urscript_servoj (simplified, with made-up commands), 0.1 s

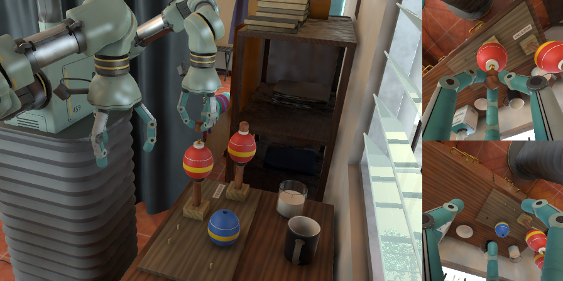R joints 122 58 -90 113 -115 136 98, 388 -302 1236, 0 0 -100, 0 100 0, 96, tips 0 -56 146, 48 28 146, -49 28 147. L joints 122 5 -105 83 -87 100 125, 470 -41 1198, 0 0 -100, 10 100 0, 21, tips 0 18 146, 17 -9 146, -15 -9 146. Torso joints 441. Base. Camera 738 -867 1570, -25 87 -44, 95 30 5
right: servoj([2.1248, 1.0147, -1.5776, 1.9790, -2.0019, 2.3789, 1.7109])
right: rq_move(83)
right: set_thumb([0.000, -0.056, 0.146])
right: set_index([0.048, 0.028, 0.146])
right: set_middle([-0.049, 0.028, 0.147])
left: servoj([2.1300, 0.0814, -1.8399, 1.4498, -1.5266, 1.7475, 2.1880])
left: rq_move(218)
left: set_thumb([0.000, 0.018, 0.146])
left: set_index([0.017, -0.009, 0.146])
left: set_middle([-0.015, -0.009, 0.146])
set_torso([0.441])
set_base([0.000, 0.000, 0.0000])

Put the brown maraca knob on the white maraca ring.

right: rq_move(82)
right: set_index([0.048, 0.027, 0.146])
right: set_middle([-0.049, 0.027, 0.147])
left: servoj([2.1180, 0.0819, -1.8423, 1.4569, -1.5328, 1.7350, 2.1975])
left: rq_move(245)
left: set_thumb([0.000, 0.008, 0.142])
left: set_index([0.003, -0.002, 0.139])
left: set_middle([-0.002, -0.003, 0.139])
set_base([0.000, 0.000, 0.0003])
